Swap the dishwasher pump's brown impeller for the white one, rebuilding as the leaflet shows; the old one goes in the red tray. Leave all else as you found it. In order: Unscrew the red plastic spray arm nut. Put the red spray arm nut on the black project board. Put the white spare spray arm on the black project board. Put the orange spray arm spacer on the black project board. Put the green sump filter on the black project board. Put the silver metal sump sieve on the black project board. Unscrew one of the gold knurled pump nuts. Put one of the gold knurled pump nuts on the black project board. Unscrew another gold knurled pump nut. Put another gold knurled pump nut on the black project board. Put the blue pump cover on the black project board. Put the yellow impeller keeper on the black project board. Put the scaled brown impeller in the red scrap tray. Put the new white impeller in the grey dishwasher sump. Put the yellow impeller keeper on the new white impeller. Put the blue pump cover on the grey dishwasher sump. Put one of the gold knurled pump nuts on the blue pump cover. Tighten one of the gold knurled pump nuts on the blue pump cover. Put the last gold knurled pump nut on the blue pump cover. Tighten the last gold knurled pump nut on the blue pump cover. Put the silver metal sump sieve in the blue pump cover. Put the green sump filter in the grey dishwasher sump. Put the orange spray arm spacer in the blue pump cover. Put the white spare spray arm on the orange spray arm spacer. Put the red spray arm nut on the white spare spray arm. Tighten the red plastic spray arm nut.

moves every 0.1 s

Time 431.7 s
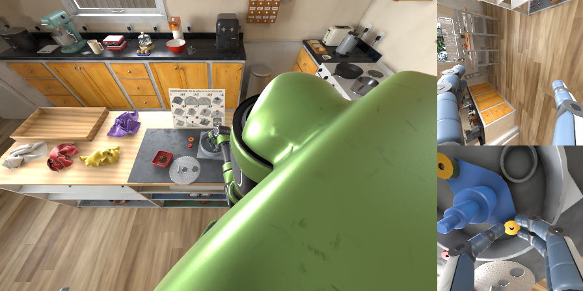C556 R490718391500600500573500432015t500484644i512515646m488517647e519662294 L362669206418557509557582494126t500575645i512426647m488426647e474661193 E446556

R499499499500505500500
R499499500500510500500
R499499500500513500500
R500498500500514500500
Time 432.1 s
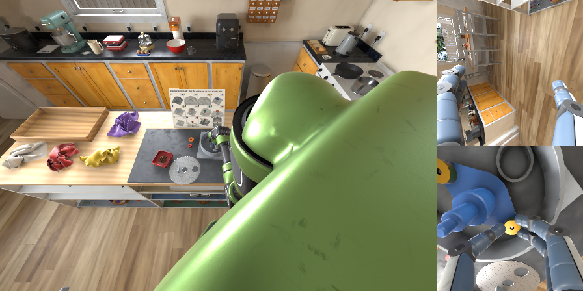C556 R490718391500600500567500426014t500485643i512515646m488518647e519662294 L362669206418557509557582494126t500575645i512426647m488426647e474661193 E446556

R500498499500510500500t500512496m500484494
hold
R499499499
hold
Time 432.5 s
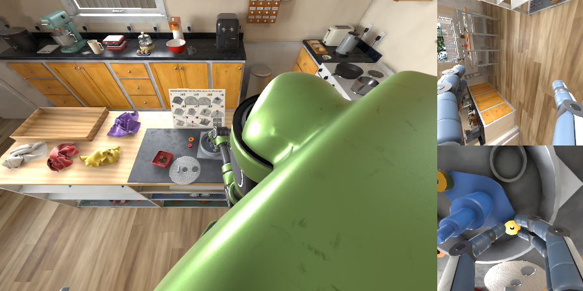C556 R490718391500600500560500420014t500485644i512515646m488517647e519662293 L362669206418557509557582494126t500575645i512426647m488426647e474660193 E446556

hold
R499499499500504500500
R499499499500508500500
R500499499500511500500
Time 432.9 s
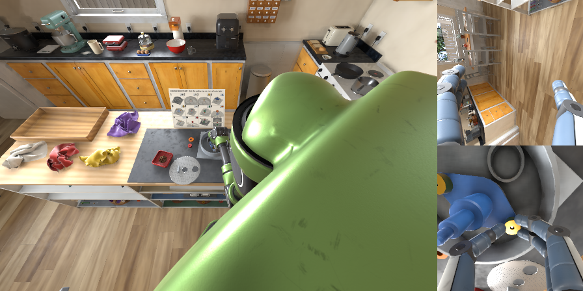C556 R490718391500600500556500417014t500485644i512515646m488517647e519662293 L362669206418557509557582494126t500575645i512426647m488426647e474661193 E446556

R500499499500512500500
R500499499500509500500
hold
hold
